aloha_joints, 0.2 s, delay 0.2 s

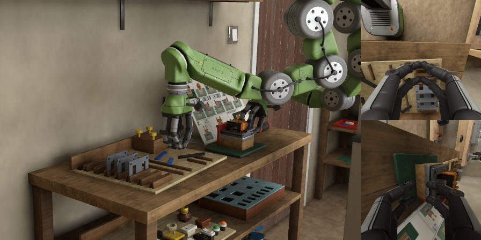R joints 10 -24 47 78 100 -132 -40, 411 -65 66, 0 77 -64, 0 64 77, 21, tips 19 -19 147, 18 19 146, -18 18 147, -18 -19 146. L joints 50 -24 85 52 62 -150 -78, 332 496 136, -1 0 -100, 0 100 0, 0, tips 18 7 146, 18 -6 146, -18 -7 146, -18 6 146. Torso joints 767. Base. Camera -532 1642 536, 58 -78 -22, -80 -60 2
[0.869, -0.419, 1.491, 0.906, 1.079, -2.624, -1.360, 0.00, 0.018, 0.007, 0.146, 0.018, -0.006, 0.146, -0.018, -0.007, 0.146, -0.018, 0.006, 0.146, 0.180, -0.421, 0.817, 1.358, 1.740, -2.309, -0.695, 0.17, 0.019, -0.019, 0.147, 0.018, 0.019, 0.146, -0.018, 0.018, 0.147, -0.018, -0.019, 0.146, 0.767, 0.000, 0.000, 0.000]

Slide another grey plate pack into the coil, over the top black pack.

[0.870, -0.419, 1.491, 0.906, 1.080, -2.624, -1.360, 0.00, 0.018, 0.004, 0.145, 0.018, -0.003, 0.145, -0.018, -0.003, 0.144, -0.018, 0.003, 0.144, 0.139, -0.425, 0.808, 1.377, 1.704, -2.262, -0.696, 0.17, 0.019, -0.019, 0.147, 0.018, 0.019, 0.146, -0.018, 0.019, 0.146, -0.018, -0.020, 0.146, 0.767, 0.000, 0.000, 0.000]
